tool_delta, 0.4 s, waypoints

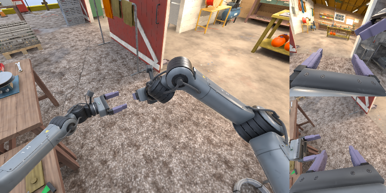R -11 422 428, -31 71 63, 90 0 44, 70. L -128 489 450, 85 9 51, 52 0 -86, 94. Base. Head -16 46. Camera 1589, 0 72 70, 100 0 0

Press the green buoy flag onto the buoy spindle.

R499500500500500500500 L500500499500500500500 B503505468 E500500
